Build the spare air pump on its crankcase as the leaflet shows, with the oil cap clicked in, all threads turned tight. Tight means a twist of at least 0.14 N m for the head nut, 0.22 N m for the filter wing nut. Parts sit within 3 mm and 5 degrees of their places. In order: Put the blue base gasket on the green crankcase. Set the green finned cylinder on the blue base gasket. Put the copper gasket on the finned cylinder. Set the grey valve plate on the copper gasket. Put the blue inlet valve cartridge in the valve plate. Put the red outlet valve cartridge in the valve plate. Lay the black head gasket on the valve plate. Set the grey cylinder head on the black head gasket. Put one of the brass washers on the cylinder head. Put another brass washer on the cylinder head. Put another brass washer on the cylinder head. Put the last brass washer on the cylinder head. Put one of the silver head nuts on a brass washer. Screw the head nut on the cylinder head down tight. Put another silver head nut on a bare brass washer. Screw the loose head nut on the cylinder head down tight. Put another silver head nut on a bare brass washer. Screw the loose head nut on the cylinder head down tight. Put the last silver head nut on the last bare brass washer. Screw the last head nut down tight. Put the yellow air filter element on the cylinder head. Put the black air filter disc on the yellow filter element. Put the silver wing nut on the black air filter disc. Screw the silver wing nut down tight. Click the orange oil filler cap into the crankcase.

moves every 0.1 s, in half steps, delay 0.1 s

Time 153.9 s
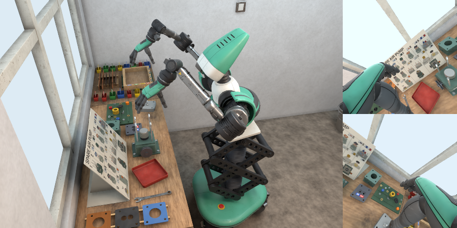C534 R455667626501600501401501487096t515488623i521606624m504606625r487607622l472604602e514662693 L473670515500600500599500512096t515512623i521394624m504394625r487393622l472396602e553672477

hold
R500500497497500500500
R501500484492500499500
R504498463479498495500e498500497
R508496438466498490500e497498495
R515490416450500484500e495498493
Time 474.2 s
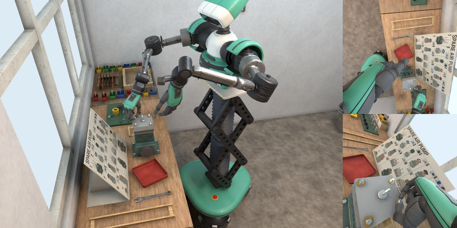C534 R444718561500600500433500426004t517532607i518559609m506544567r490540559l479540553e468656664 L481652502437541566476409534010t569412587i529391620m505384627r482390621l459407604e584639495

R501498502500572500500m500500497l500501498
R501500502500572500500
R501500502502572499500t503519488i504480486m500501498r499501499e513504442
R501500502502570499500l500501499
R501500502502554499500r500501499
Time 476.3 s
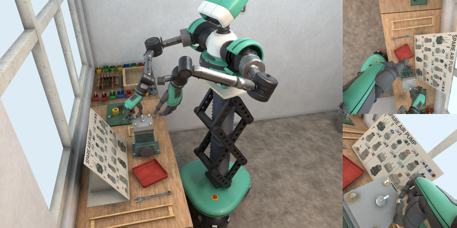C534 R443718561499600500418500443011t516528607i517565608m506544565r490543557l478541551e469657660 L481652502437541565476409534010t569412587i529391620m505384627r482390621l459407604e584639495

Rt502501500m500500506r500499504l500499503
Rm500500506r500498506l501500506
Rm500499505r500499505
Rm500500502
R501498502i500499500m500500502r500500502l500500502
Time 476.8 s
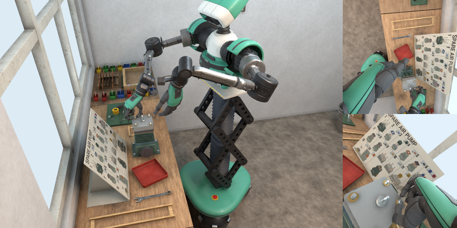C534 R443718561499600500418500443010t517529607i517565608m506544573r490540565l479539559e469657660 L481652502437541565476409534010t569412587i529391620m505384627r482390621l459407604e584639495

Rm500500501r500500501
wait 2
Rt500505500i501495500
hold
Ri501495500
Ri500495500
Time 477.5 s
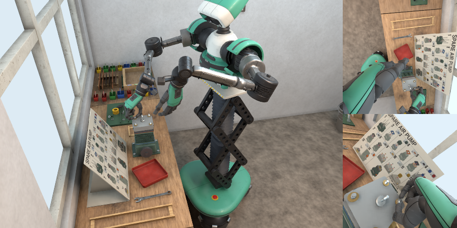C534 R444717561499600500418500443004t518533607i518560608m506544574r490540566l479539560e469657660 L481652502437541566476409534010t569412587i529391620m505384627r482390621l459407604e584639495

Rt500497500i500495500
Rt500498499i500499499
Rt501507496i502492495m500500499r500500499l500500499
Rt502516491i503485489m500500497r500500497l500500497
Rt503521488i505480486l501500497
Rm500500497r500500497
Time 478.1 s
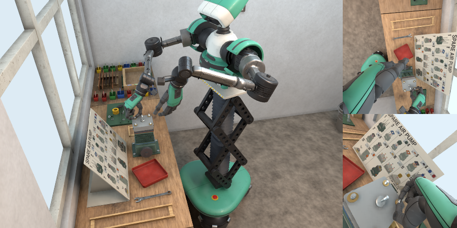C534 R443717561499600500418500443002t518534606i519558608m506544573r490540565l478539559e469657660 L481652502437541566476409534010t569412587i529391620m505384627r482390621l459407604e584639495

Rt502521487i504478484m500500497r500500497l501501498
Ri505478484m500500497l501500498
R501500502500510500500m500500497r500500497l500500498
R501500502500526500500m500500497r500500497l500500498
R501502502500538500500e503496473
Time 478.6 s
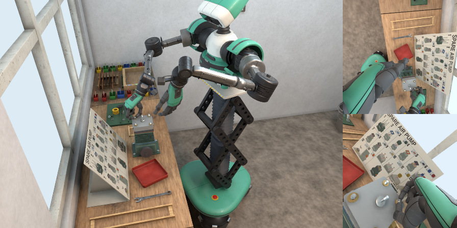C534 R444717561499600500416500445001t518535606i519558609m507544568r490540561l479540555e469657659 L481652502437541565476409534010t569412587i529391620m505384627r482390621l459407604e584639495

R501502502500544500500m500500497r500501497l500501498
R501502502502544499500
R501502502502544499500
R501502502500544500500m500501498r499501499l500501499
R502502503500544500500
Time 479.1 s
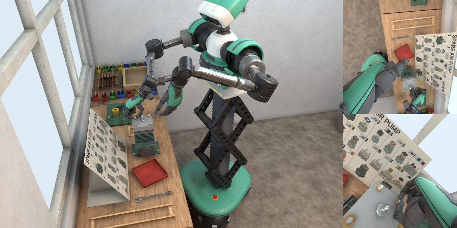C534 R444717561500600501401500484001t517535606i519558609m507544564r490541557l479541552e471658649 L481652502437541565476409534010t569412587i529391620m505384627r482390621l459407604e584639495

R502502503500534500500
R501502502500518500500r500502499
hold
hold
hold
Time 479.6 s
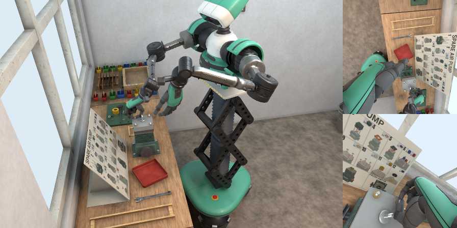C534 R444717561499600500400499504002t517535606i519558609m507545563r490543556l478542551e473659645 L481652502437541566476409534010t569412587i529391620m505384627r482390621l459407604e584639495

R501502502502496499500t501511494i502487493
R501502502502486499500t500501500i500499500
R501502502500452500500t500499500i500501500e484488540
R498502501500420500500t500498500i500502500
R498500501499404498500t500497500i500502499
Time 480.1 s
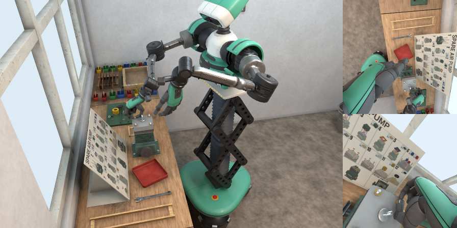C534 R444717561499600501402500481003t517534606i518559609m507545563r490543556l478542551e470657653 L481652502437541566476409534010t569412587i529391620m505384627r482390621l459407604e584639495

R499500498499400498500t500496501i500503500
R499500498498400501500t500495500i500506499m500499504r500498503l500499502e490490556
R499498498498406501500t500497500i499505499m500499506r500499503l501497503
R499496498497438500500i499503499m500500506r500498506l501498505
R499494498t500501500i499500500m500500506r500499503l500499503
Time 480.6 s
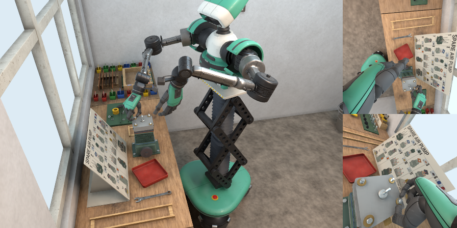C534 R444718561500600501450501414011t517528606i518566608m507544567r490542559l478540554e468655665 L481652502437541565476409534010t569412587i529391620m505384627r482390621l459407604e584639495

Ri500499500m500500505l500500502
R500498500498500501500m500499504r500500502l500500502
Rl501499502
Rr500500502l501500502
Rt500501500i500498500m500500501r500499503l501500502
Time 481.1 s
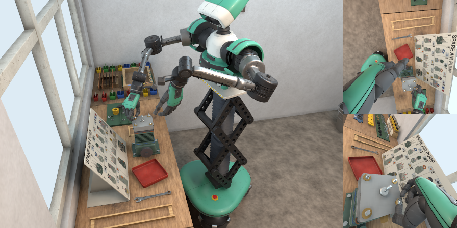C534 R444717561499600500454500411010t517529606i518565608m507543573r490541563l479539558e468656665 L481652502437541566476409534010t569412587i529391620m505384627r482390621l459407604e584639495

Rt500504500i500495500
Rt500504500l500500501
Rt500504500i501495500r500500501
Ri501495500
Rt500498500i501495500
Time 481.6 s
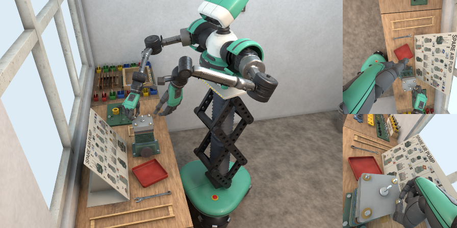C534 R444717561499600500454500411002t517534607i518559608m507543574r490540566l479539560e468656665 L481652502437541566476409534010t569412587i529391620m505384627r482390621l459407604e584639495

Ri500499499
Rt501506496i501493495m500500499r500500499l500501499
Rt502516491i503486490m500500497r500500497l501500497
Rt503521487i504481486
Rm500500497r500500497l501500497
Rt503521487i505479485m500500497r500500497l501500497
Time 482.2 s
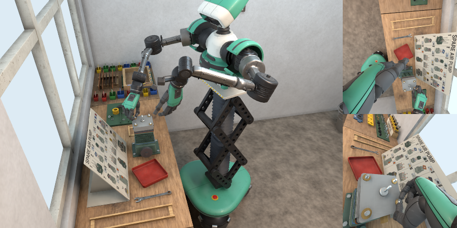C534 R443717561499600500454500411002t517534606i518558608m507543572r490540564l479539557e468656665 L481652502437541566476409534010t569412587i529391620m505384627r482390621l459407604e584639495

Rm500500497
R501500502500514500500m500500497r500500497l500500498
R501502502500532500500
R501502502500540500500m500500497r500501497l500501498
R500502503500542500500
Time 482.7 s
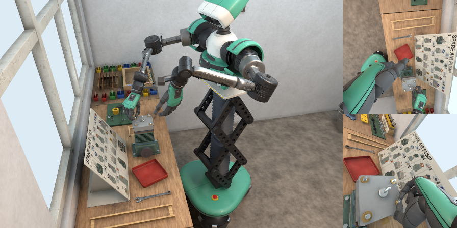C534 R444717561499600500445500417001t517534606i519558608m507543568r490540560l479539554e468656665 L481652502437541566476409534010t569412587i529391620m505384627r482390621l459407604e584639495

R500502503502542499500i505478484m500500497l500501498e502498482
R500502503502542499500
R501502502500542500500m500501498r499501499l500501499
R502502503500540500500
R501502502500528500500
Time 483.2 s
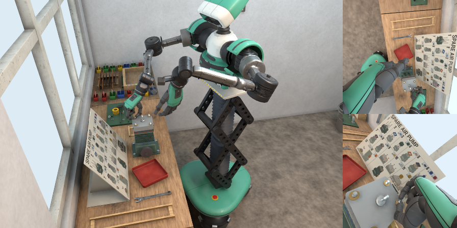C534 R444717561500600500418500443001t516534606i519558608m507544564r490541557l479540552e469656660 L481652502437541566476409534010t569412587i529391620m505384627r482390621l459407604e584639495

R500502503m500501499r500501499l500501499
hold
hold
R501502504502520499500
R501502504502540499500e507500471
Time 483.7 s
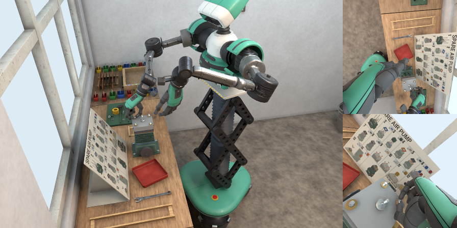C534 R444717561500600500411500454002t516534606i519558608m507545562r490542556l478542551e470657656 L481652502437541566476409534010t569412587i529391620m505384627r482390621l459407604e584639495

R502502503500548500500
R502502503500548500500
R502502503500548500500
R503502505502546499500
R502502506502530499500
